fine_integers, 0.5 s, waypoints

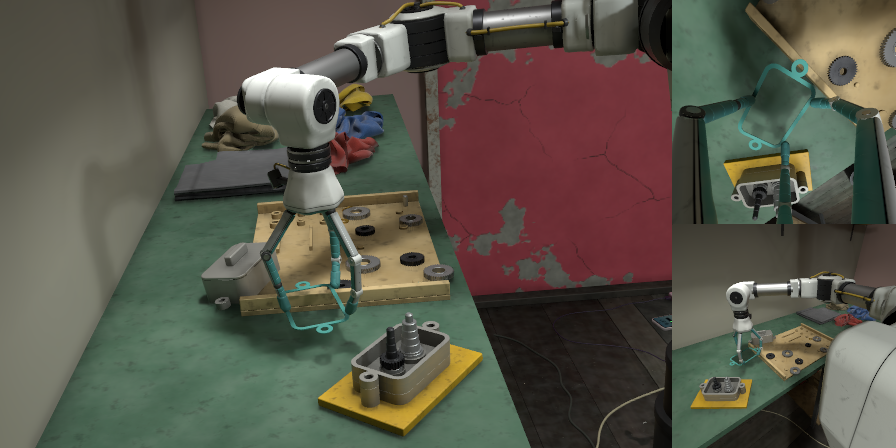R 578 16 58, -1 -1 -100, -95 -30 1, 92, tips 0 -56 199, 43 27 199, -43 27 200. Base. Camera 443 1108 608, 9 -93 -37, -99 -7 -8
57846,1616,5774,25298,-18484,-40,9244,0,-5589,19935,4287,2714,19942,-4322,2749,19960,0,0,0

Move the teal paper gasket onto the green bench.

61942,7789,1182,23160,-21218,38,7745,0,-4863,19936,3892,2223,19922,-3945,2304,19937,-9,52,0
